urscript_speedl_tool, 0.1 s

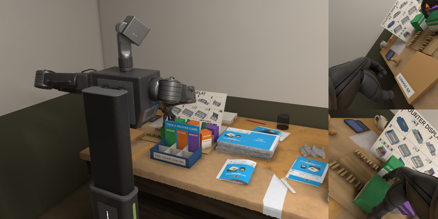R -7 753 1862, -13 99 -9, 47 14 87, 81, tips 12 -10 103, 20 87 105, 5 89 105, -8 34 55, -18 33 50. L -398 630 1884, -4 97 24, -57 18 -80, 40, tips 13 -13 104, 20 -65 106, 5 -66 105, -9 -34 55, -18 -33 50. Base. Camera 1672, -1 33 95, 100 3 0

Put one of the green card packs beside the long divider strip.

speedl(in_tool([-0.003, 0.008, 0.055, 0.00, 0.00, 0.00]), a=5) # right
rq_move(0) # right
set_thumb([0.000, 0.000, 0.000]) # right
set_index([0.000, 0.000, 0.000]) # right
set_middle([0.000, 0.000, 0.000]) # right
set_ring([0.000, 0.000, 0.000]) # right
set_little([0.000, 0.000, 0.000]) # right
speedl(in_tool([0.000, 0.000, 0.000, 0.00, 0.00, 0.00]), a=5) # left
rq_move(129) # left
set_thumb([0.000, 0.000, 0.000]) # left
set_index([0.000, 0.000, 0.000]) # left
set_middle([0.000, 0.000, 0.000]) # left
set_ring([0.000, 0.000, 0.000]) # left
set_little([0.000, 0.000, 0.000]) # left
set_base([0.000, 0.000, 0.00])
